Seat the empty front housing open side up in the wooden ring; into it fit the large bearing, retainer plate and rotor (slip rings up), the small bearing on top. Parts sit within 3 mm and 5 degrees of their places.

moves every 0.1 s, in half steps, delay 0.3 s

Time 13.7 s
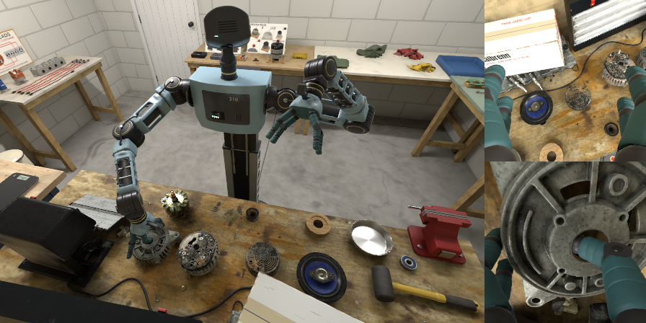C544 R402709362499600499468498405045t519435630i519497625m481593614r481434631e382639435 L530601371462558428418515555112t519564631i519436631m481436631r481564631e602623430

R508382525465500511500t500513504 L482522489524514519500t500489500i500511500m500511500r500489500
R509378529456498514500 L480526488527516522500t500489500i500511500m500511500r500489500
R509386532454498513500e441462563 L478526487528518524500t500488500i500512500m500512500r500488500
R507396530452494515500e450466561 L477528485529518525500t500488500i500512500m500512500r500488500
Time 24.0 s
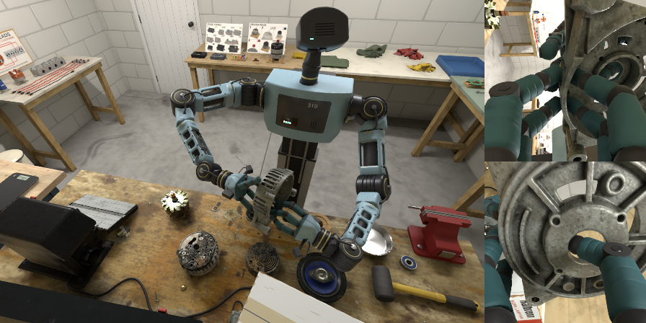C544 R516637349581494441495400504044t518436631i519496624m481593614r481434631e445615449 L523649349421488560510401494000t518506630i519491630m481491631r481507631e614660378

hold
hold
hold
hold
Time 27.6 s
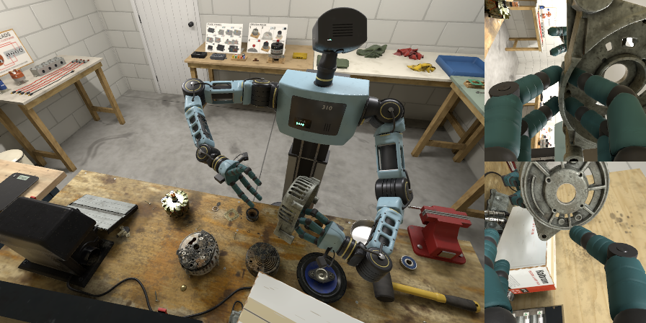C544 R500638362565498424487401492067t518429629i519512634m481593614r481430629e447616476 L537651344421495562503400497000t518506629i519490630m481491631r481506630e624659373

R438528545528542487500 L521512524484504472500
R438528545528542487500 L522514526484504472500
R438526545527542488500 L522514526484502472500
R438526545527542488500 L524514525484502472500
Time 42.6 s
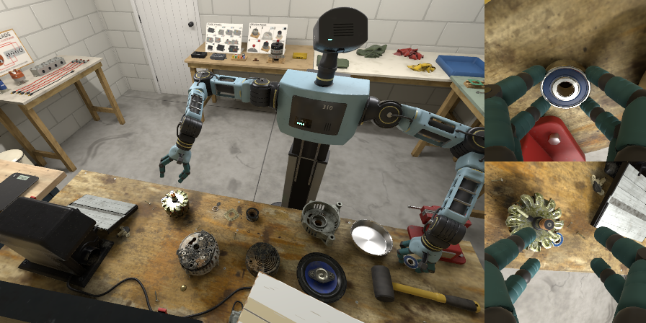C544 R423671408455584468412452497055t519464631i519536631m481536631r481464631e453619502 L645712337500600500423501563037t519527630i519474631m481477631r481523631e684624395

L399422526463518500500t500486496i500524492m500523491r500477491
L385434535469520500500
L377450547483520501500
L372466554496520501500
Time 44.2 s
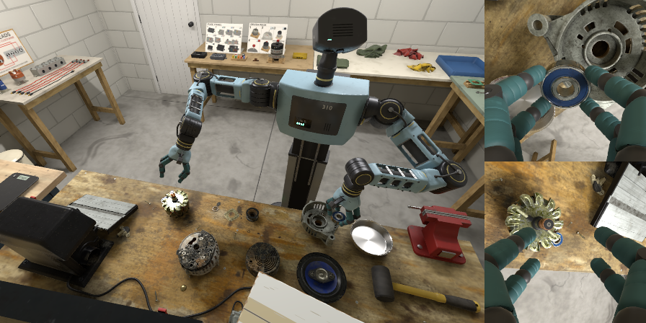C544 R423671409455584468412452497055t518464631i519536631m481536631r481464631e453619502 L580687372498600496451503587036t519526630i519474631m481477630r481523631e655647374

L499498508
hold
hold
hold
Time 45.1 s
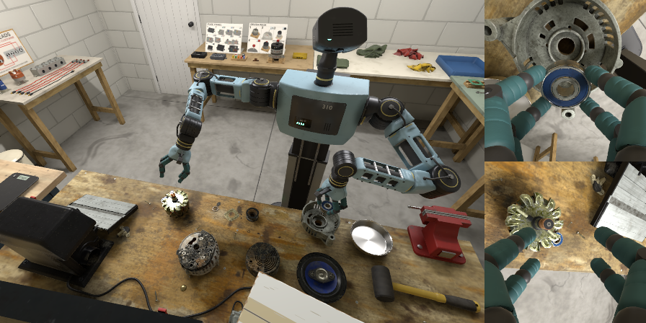C544 R423671409455584468412452497055t518464631i519536631m481536631r481464631e453619502 L575688379500600500455500589036t519526630i519474631m481477630r481523631e650647372

L496564498
L500542500i501524491m501522491r501477491
L504520502i501524491m501522492r501477491
L504506502i501524491m501522492r501477491
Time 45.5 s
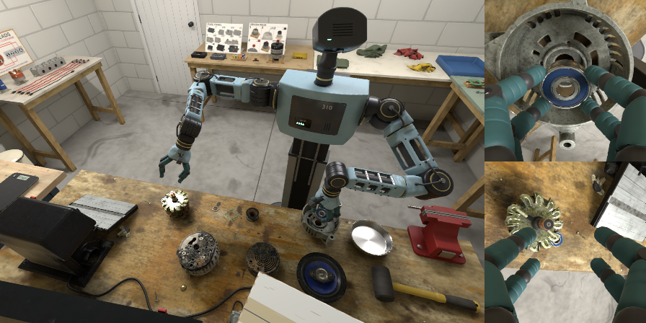C544 R423671409455584468412452497055t519464631i519536631m481536631r481464631e453619502 L572700378500600500455500589036t519526630i519474631m481477630r481523631e648651373

Li501524491m501522492r501477491
Lt499487496i501524491m501522492r501477491
Li501524491m501522492r501477491
Li501524491m501522492r501477491
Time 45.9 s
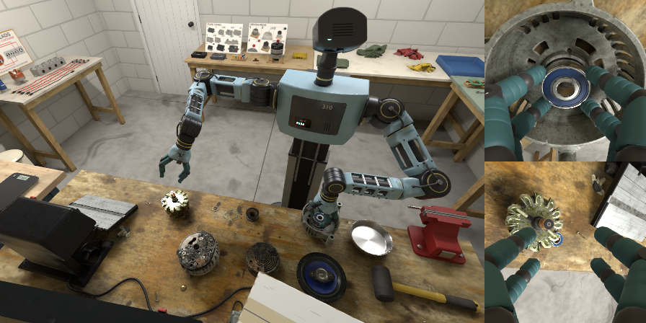C544 R423671409455584468412452497055t519464631i519536631m481536631r481464631e453619502 L572704378500600500455500589036t519526630i519474631m481477630r481523631e648652374

L503502500i501524492m501522492r501477492
L503504500i501524492m501522492r501477492
L503508500i501524492m501522492r501477492
L501508502i502524492m502522492r502477491
L501506502i502524492m502522492r502477491
L501504502i502524492m502522492r502477491
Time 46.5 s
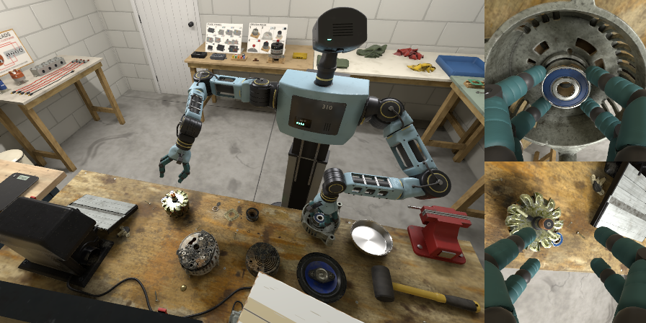C544 R423671409455584468412452497055t519464631i519536631m481536631r481464631e453619502 L572705377500600500455500589036t519526630i519474631m481477630r481523631e648652374

Li502524491m502522492r502477491
Li502524491m502522492r502477491
Li502524491m502522492r502477491
Li502524492m502522492r502477491
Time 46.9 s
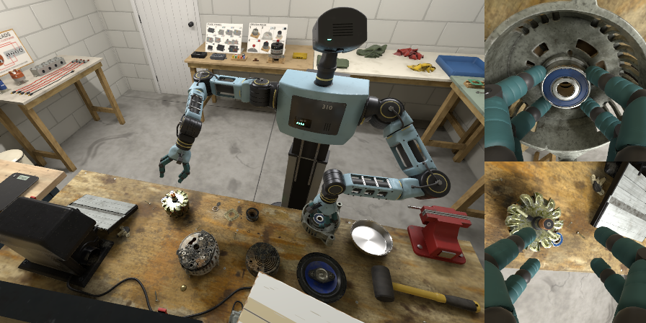C544 R423671409455584468412452497055t519464631i519536631m481536631r481464631e453619502 L572706377500600500455500589036t519526630i519474631m481477630r481523631e648652374

Li502524492m502522492r502477491
Lt499490497i501518494m501517494r501482494
Lt500497500i500506499m500506499r500494499
Lt500501500i500499500m500499500r500501500
Lt500503500i500497500m500497500r500503500
Lt500504500i500496500m500496500r500504500
hold
L504500502t500501500m500495500r500505500
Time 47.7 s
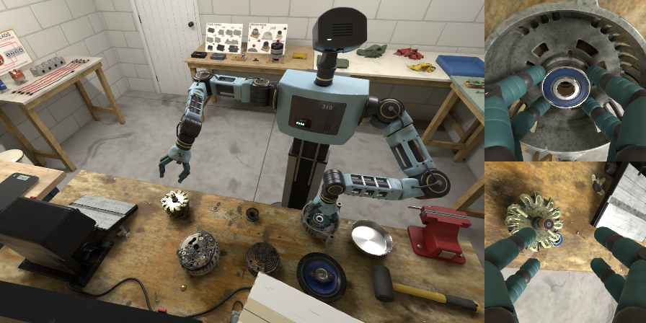C544 R423671409455584468412452497055t519464631i519536631m481536631r481464631e453619502 L572706377500600500455500589041t519529630i519472631m481475631r481526631e648652374

Lt500501500i500498500m500495500
L504498502
L503480500t500501501r500502500
L503458500
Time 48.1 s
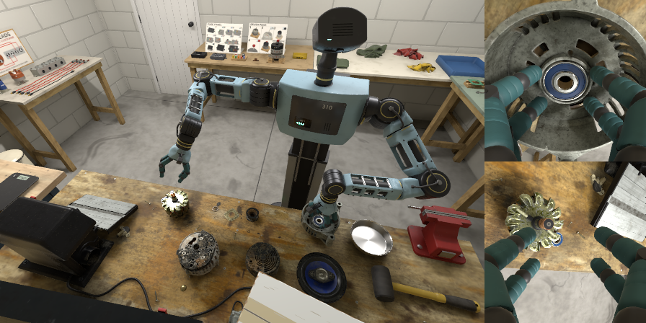C544 R423671409455584468412452497055t519464631i519536631m481536631r481464631e453619502 L572706378500600500455500589046t519531630i519470631m481471631r481530631e648652374

L505434503
L510424505
L511426507
L514440507
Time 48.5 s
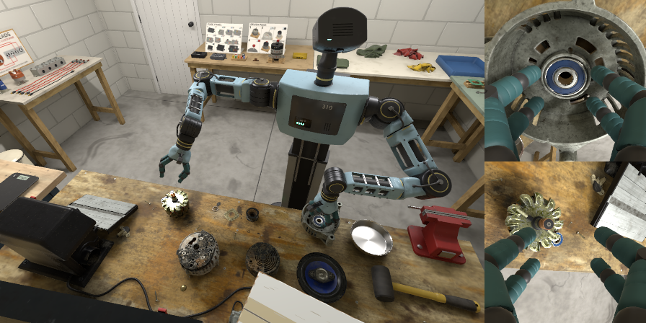C544 R423671409455584468412452497055t519464631i519536631m481536631r481464631e453619502 L572701378500600500455500589048t519532631i519469631m481469631r481531631e648651373

L510460505
hold
hold
hold
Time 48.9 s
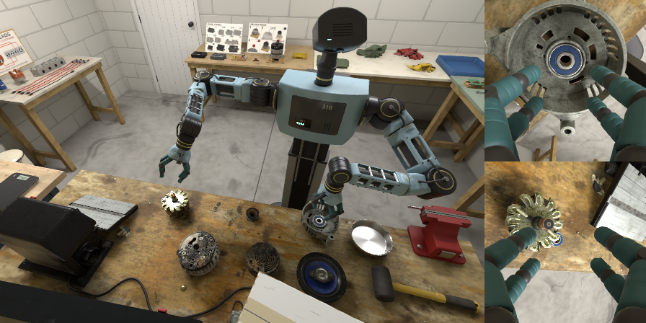C544 R423671409455584468412452497055t518464631i519536631m481536631r481464631e453619502 L573691378500600500455500589048t519532631i519469631m481469631r481531631e649647372

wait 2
Rt500495501i500505501m500505501r500495501
Rt500486502i500514502m500515502r500486502
Rt500478501i500523501m500523501r500476501
Rt500477500i500523500m500524500r500474499
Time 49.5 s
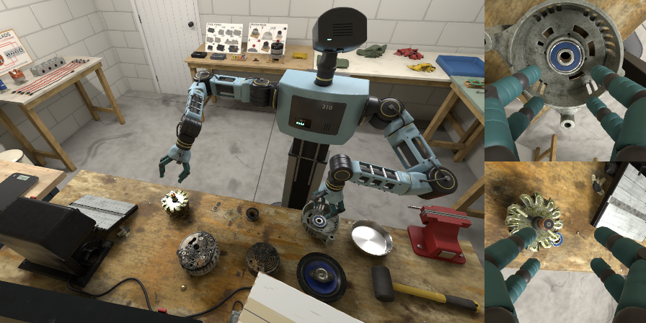C544 R423671409455584468412452497057t518463631i519537631m481536631r481464631e453619502 L573690378500600500455500589048t519532631i519469631m481469631r481531631e649647371

Rt500483498i500519498m500519498
Rt500490498
Ri500506499
hold
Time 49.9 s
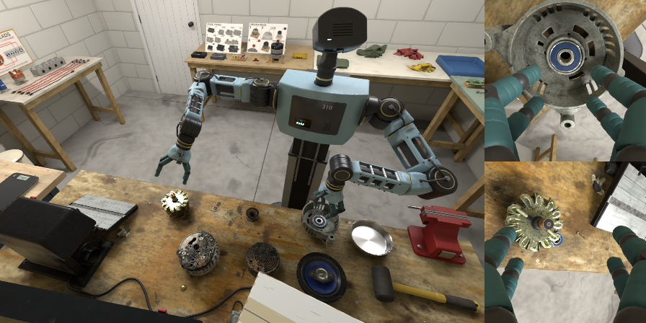C544 R423671409455584468412452497105t518438632i519560632m481560632r481439632e453619502 L573690378500600500455500589048t519532631i519469631m481469631r481531631e649647371

R504498502t500505500i500494500m500494500r500506500 L503496500
R514498498503494500500t500512500i500488500m500488500r500512500 L504476499
R529500494507486502500t500512500m500488500r500512500 L509454495e502472487
R549504490511474501500t500512500i500489500m500489500r500511500 L530446474493508498500e522452489
R565510487514466501500t500512500i500489500m500489500r500511500 L557452449485516495500
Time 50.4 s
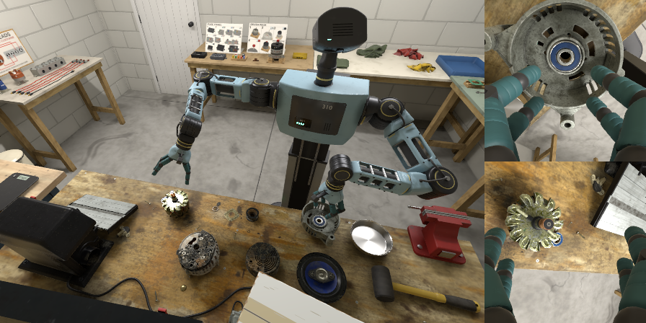C544 R423671409455584468412452497110t518437631i519563631m481563631r481437631e453619502 L573690378500600500455500589048t519532631i519469631m481469631r481531631e649647371

R578514484517458501500t500512494i500489497m500489496r500511496 L580464427479522491500
R584518481518456503500t500512489i500489493m500489492r500511492 L593472415477526491500
R584522478518454503500t500514484i500487486m500486485r500514485 L601476409474528491500
R581526478517454501500t500505492i500491489m500494491r500506491 L601478406472530489500
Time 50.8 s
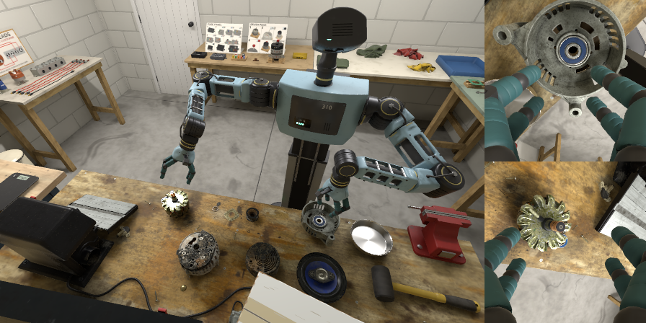C544 R430673407459585467414452482080t518453631i519549631m481549631r481451631e452619501 L578682373501600495459505591048t519532631i519469631m481469631r481531631e655639371

R580528474517452501500t500505494i500495492m500495492r500505492 L600480404472528489500
R577530474516454500500t500503497i500495494m500495494r500505494 L601480406472528489500
R579532472516452500500t500502499i500499500m500498500r500502500 L603480408472528489500
R579532472514452501500t500507497i500491498m500490498r500510498 L603480408471530488500
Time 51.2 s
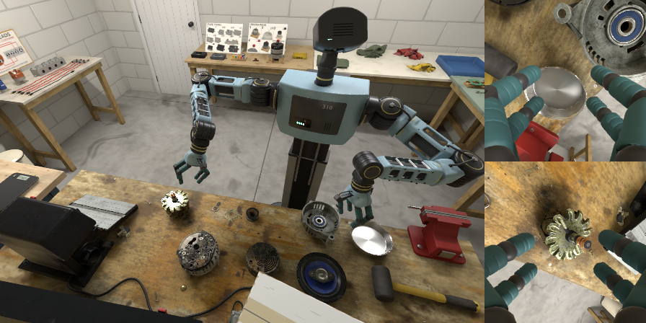C544 R443676403466588467423453457053t518466618i519536620m481536620r481464620e451619496 L594678359504598481474519595048t519532631i519469631m481469631r481531631e669631378

R580532474516452500500t500502499i500498499m500497499r500503499 L603480408471530488500
R580532477517454501500t500505498i500492497m500492497r500508497 L601480409472530489500
R581534481517454499500t500498500i500503499m500504499r500496499e488502439 L596480413472528489500
R581536487519454497500t500497500i500501498m500502498r500498498e491498437 L589480419474526491500
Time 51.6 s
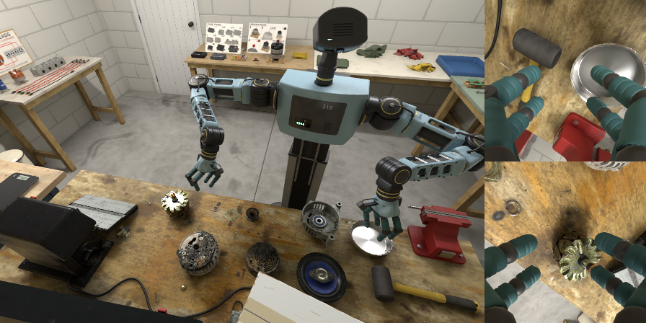C544 R456682399474591466438458434044t519471615i519531618m481531617r481470617e449620489 L610675343506594466491534594048t519532631i519469631m481469631r481531631e680624389

R581538494520456496500m500503499r500497499 L575484434478520493500
R582538501522458495500 L559486449482516494500
R580538505523460493500 L535492470
R576536506520462493500
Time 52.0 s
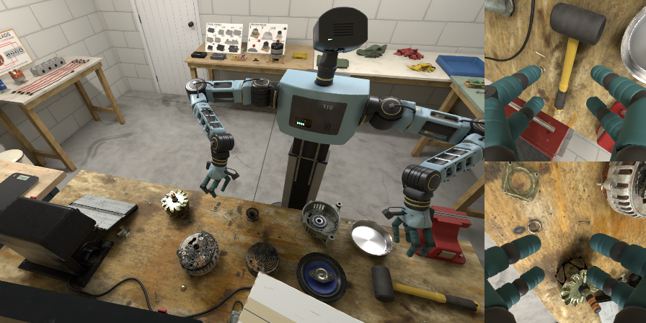C544 R469687396482594470457465417044t519470614i519530615m481530615r481470615e447620479 L625672329504588453507547588048t519532631i519469631m481469631r481531631e686617399

R563530507519468494500 L507498496
R549522505515476495500
R529514504
hold
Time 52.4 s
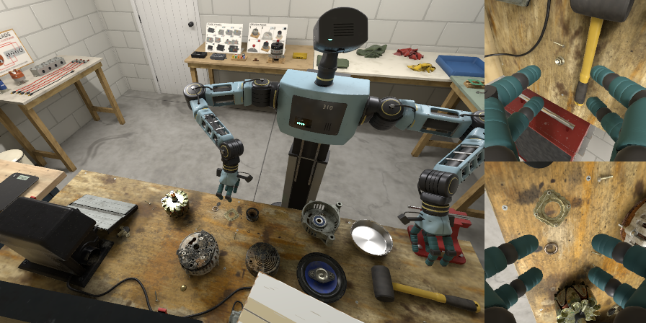C544 R482694396490597479476477406044t519470614i519530615m481531615r481470615e447621469 L631671323503585447512552584048t519532631i519469631m481469631r481531631e688616401

R505502503502496499500 L498498504
hold
hold
hold
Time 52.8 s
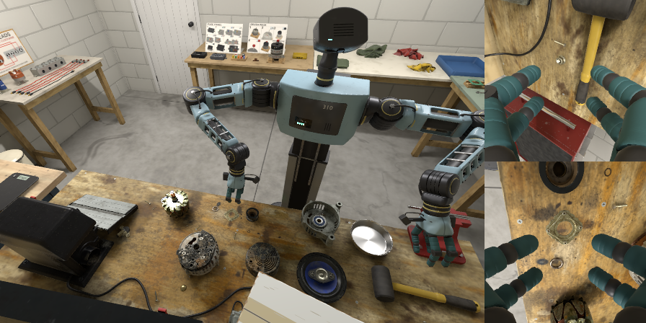C544 R487696397493598483483482403044t519470614i519530615m481531615r481470615e447621466 L631671323503585447512552584048t519532631i519469631m481469631r481531631e688615401

hold
hold
R498500501
L498498504
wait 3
R500498503
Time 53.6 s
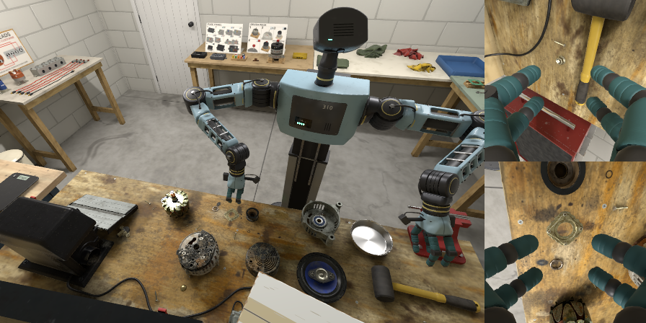C544 R487696397494598483484483403044t519470614i519530615m481531615r481470615e447621466 L631671323503585447512552584048t519532631i519469631m481469631r481531631e688616401

hold
R496510501502500499500
R489532496507500496500
R481560490516500494500
R473584484522500492500
R472596482523500491500 L500500500
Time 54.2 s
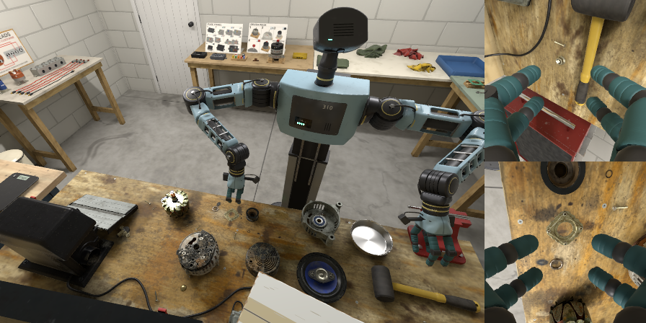C544 R486697396494599484484483403044t519470614i519530614m481531615r481470615e448622466 L631671324503585447512552584048t519532631i519469631m481469631r481531631e688616401

R476596487519498492500e516530445
R482586491513498494500
R490572498
R496550501
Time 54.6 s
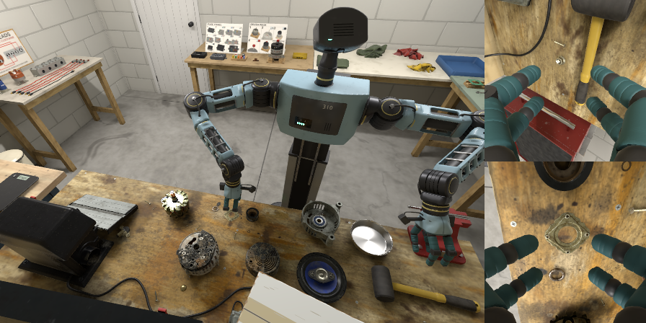C544 R483710394499600496483495401044t519470614i519530614m481531615r481470615e449626458 L631671323503585447512552584048t519532631i519469631m481469631r481531631e688616401

R500528503
hold
hold
hold
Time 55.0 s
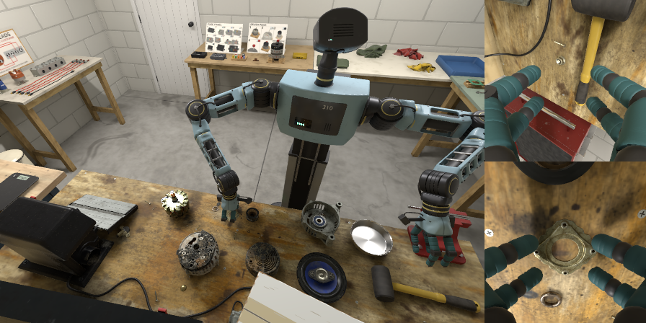C544 R481721393500600500484500401044t519470614i519530614m481531615r481470615e451630454 L631671323503585447512552584048t519532631i519469631m481469631r481531631e688616401

hold
R500502503t500504496i500496496m500496496r500504496
R500506503
R500508503
Rt500503497i500497497m500497497r500503497 L500498503
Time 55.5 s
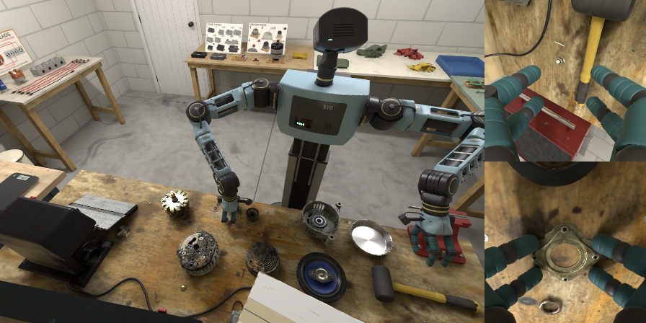C544 R481722393500600500484500401043t519470614i519530614m481530614r481470614e451630453 L631671323503585447512552584048t519532631i519469631m481469631r481531631e688616401

R500504503t500504499i500497498m500497498r500503498
Rt500504499i500497498m500497498r500503498
R500496503t500501500i500496499m500500499r500504499
R498486501t500501499i500498499m500497499r500502499
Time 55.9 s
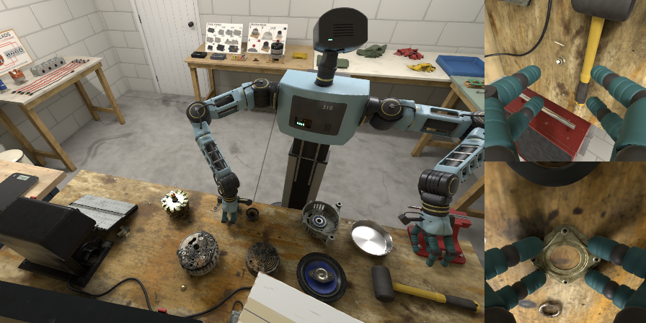C544 R481723393500600500484500401034t519475609i519525610m481526610r481474610e451630453 L631671323503585447512552584048t519532631i519469631m481469631r481531631e688616401

R500464500t500504497i500494497m500494497r500506497
R500440500t500506496i500491495m500490495r500509495
R504408499498502501500r500510495
R510386497496504501500i500490495
